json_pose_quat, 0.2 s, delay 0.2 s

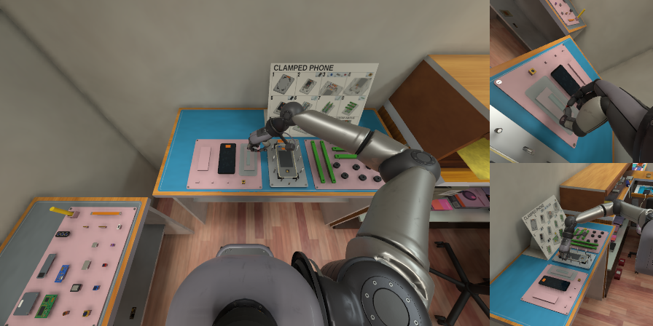R 484 -49 84, 0 -4 -100, 5 100 -4, 0, tips 14 28 90, 16 46 92, 5 36 59, -8 34 53. Base. Head 0 59. Camera 119 -2 604, 51 0 -86, 0 -100 0
{"arm": {"position": [0.484, -0.049, 0.084], "rotation": [0.001, 0.023, 1.000, -0.019], "gripper": 0.000, "thumb": [0.014, 0.028, 0.090], "index": [0.016, 0.046, 0.092], "middle": [0.005, 0.036, 0.059], "ring": [-0.008, 0.034, 0.053]}, "base": [0.000, 0.000, 0.000], "head": [0.002, 1.029]}

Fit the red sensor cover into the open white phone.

{"arm": {"position": [0.540, -0.153, 0.083], "rotation": [0.000, 0.036, 0.999, -0.034], "thumb": [0.014, 0.030, 0.089], "index": [0.016, 0.044, 0.091], "middle": [0.005, 0.036, 0.060], "ring": [-0.008, 0.034, 0.054]}}
